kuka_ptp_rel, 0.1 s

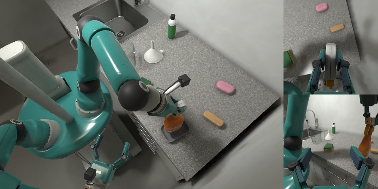R joints -21 50 82 67 91 58, 404 159 222, -59 81 0, 81 59 0, 90. L joints -7 9 87 -55 86 90, 460 393 266, 11 56 -82, 98 -21 -1, 24. Torso joints 525. Camera 612 198 788, -44 22 -87, 59 80 -10

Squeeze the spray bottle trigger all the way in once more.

L: PTP_REL {A1 0.72, A2 0.44, A3 0.77, A4 -0.18, A5 -0.73, A6 1.20}
L: GRIP(0.2)
